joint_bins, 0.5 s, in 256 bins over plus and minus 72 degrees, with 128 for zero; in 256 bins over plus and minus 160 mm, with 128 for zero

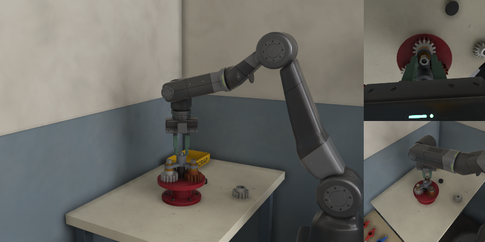R joints 5 33 71 0 76 -121, 584 -111 956, 0 0 -100, -90 -44 0, 26. Torso joints 349. Base. Camera 103 1085 1347, 36 -91 -21, -93 -37 -1

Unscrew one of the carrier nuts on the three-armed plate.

128 128 128 128 128 231 60 128 128 128 128
